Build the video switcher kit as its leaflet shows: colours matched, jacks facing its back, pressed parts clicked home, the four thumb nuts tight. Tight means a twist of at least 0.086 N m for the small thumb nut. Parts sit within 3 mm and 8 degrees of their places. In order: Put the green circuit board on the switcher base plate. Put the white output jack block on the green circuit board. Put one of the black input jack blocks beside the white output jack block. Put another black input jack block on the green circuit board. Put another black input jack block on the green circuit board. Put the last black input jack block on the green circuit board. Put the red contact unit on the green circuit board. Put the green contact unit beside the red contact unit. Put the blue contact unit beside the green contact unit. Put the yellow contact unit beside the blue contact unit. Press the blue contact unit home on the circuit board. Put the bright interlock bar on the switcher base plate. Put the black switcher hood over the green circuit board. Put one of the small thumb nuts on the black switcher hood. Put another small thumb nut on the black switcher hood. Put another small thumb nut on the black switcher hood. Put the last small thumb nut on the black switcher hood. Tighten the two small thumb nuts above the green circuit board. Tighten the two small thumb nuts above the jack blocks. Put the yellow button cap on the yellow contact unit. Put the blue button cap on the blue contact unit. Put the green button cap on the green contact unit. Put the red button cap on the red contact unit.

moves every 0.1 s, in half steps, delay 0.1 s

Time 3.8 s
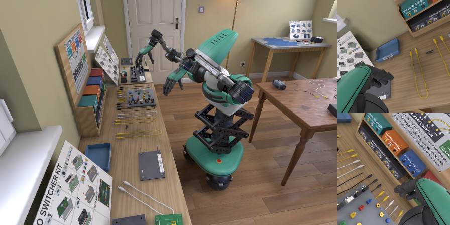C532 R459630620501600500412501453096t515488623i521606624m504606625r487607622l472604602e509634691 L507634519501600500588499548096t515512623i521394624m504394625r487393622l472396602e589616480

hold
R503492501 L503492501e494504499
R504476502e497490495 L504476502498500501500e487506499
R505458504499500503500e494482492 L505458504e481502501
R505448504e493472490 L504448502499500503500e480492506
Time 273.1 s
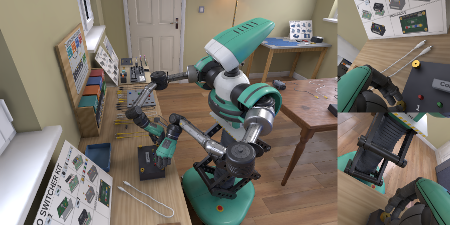C532 R484681463501600499600499505004t515537624i524557625m506557625r490540566l479539560e486625535 L491681423499600500550500586005t515463625i523444626m506443625r490460566l479461559e558628378

hold
L500500500499500498500
R500500500 L500500500
R500500500
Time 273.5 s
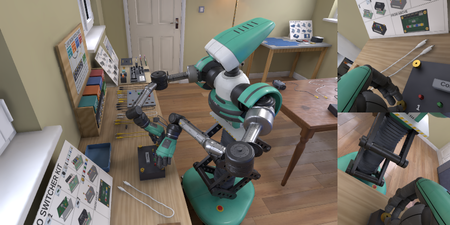C532 R484681463501600500600500505004t515537624i524557625m506557625r490540566l479539560e486625535 L491681423500600500550500586005t515463625i523444626m506443625r490460566l479461559e558628378

R500502500
hold
hold
hold
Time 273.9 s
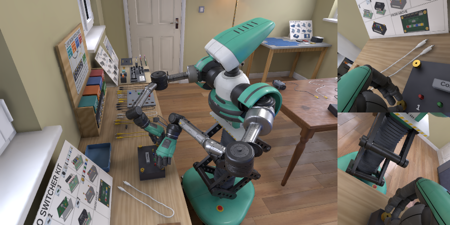C532 R484681463500600500600500505004t515537624i524557625m506557625r490540566l479539560e486625535 L492681423500600500550500586005t515463625i523444626m506443625r490460566l479461559e558628378

R501512502500516500500 L500514500500516500500e512494492
R499524503500538500500 L500524500500538500500e528492481
R499520503500570500500e500508563 L502518499500570500500e557486466
R498514504500598500500e503504593 L502512499499598498500e583480455
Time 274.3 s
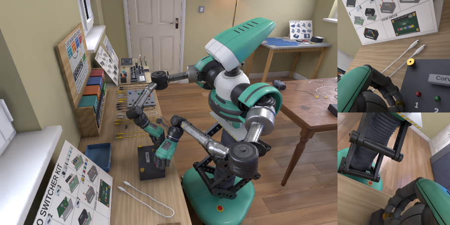C532 R484683463500600500597500478003t515537624i524556625m506554623r490540566l479539560e486626542 L491683423499600500572501570004t515463625i523443626m506445623r490460566l479461559e564626374

R498512504502612499500m501503503e511500607 L502512499499612498500e594476457
R498512504501612497500i499500500e516496603 L503510498499612498500m501496503e588478466
R498512504499604498500m501504504e517488588 L502510496501604497500t499500499i501500499m501494504e566478476
R499512506499594498500t499501500 L502510496502594499500m501493504e543480488
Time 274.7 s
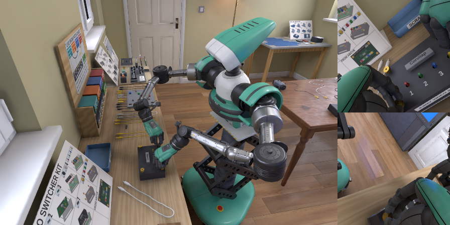C532 R484683463500600500560500420003t516537624i524556625m506554623r490540566l479539560e488625558 L492684423500600499600500507003t516463625i524442626m506447623r490460566l479461559e577622368

R501512504501588497500i500500501m500505505 L501510497502588499500i500502499m501492505e524484493
R501512504501582497500m500506505 L499510496502582499500e506488498
R502514503502580499500e511512526 L498510497500580500500m501490506e489496502
R502514503502580499500m500507504e514548517 L498512497500580500500
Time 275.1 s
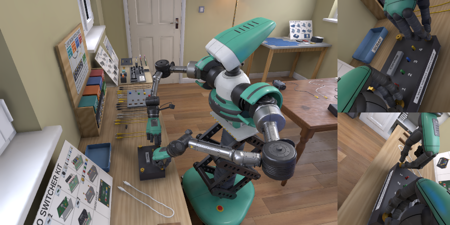C532 R484683464499600500495500400003t515537624i523556626m506554624r490540566l479539560e491621570 L492683422500600499581500441003t515463624i524443625m506448623r490460566l479461559e582617367

R502514503502584496500m501508504e511556505 L497512495501584497500m500488506
R501514502502588496500 L498510497501588497500
R502514499501598497500i500500499m501508504 L496512498501598497500m500486507
R501514497501608497500 L496512498499608498500i499502500m501486507
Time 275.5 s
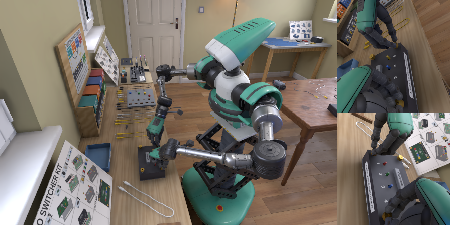C532 R484683464500600500444500417003t515538624i524556626m506555625r490540566l479539560e492628570 L492683422499600499539499408003t515463624i524443625m506447623r490460566l479461559e576619369

R501514497501614497500t500499500e483538409 L494512499499614498500m501485507e408516546
R501514497502616496500e487538393 L496512501501616497500m501484507e402508555
R499514498502616496500m500508504e495542387 L497514502499616496500i500502499e405504563
R502514499503608498500m500508505e502532394 L498512504498608497500m501483507e418502564
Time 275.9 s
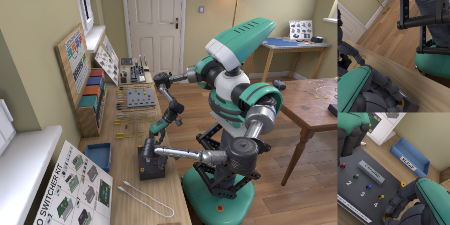C532 R484683463500600499400500495004t515537624i524557625m506555624r490540566l479539560e489637548 L491683422499600500450500414003t515463624i523444626m506447624r490460566l479461559e554622380

R502502499502558499500m500509505e501508441 L498500504m501482507e457498537
R503490501502496499500 L499490503499498498500m501482507e500494500
R499490503502442499500 L501490502500440500500t500500501m501484506e539498465
R499494503500406500500m501506502 L503494501500404500500i500499501m500497501e570500447
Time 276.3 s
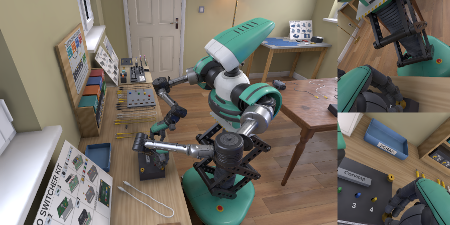C532 R485681463501600500400501503008t515537624i524557625m506563629r490540566l479539560e489636545 L491682422499600500443499418011t515463624i524445625m507430631r490460566l479461559e552621381

R501498504498388501500m500496497 L504498499502390499500m500511496
R501496504498384501500m500493496 L504498499503386501500m499513495e595494447
R501498504498386501500 L504498499503386501500
R499498503498390501500 L502498499503390501500m500504498
